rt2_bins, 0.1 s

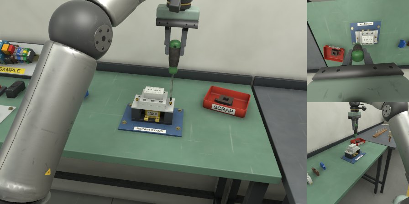R 577 -234 246, 0 0 -100, -3 100 0, 31. Camera -161 -262 535, 84 9 -54, 14 -99 4

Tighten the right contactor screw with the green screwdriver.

0 127 128 128 128 128 174 203
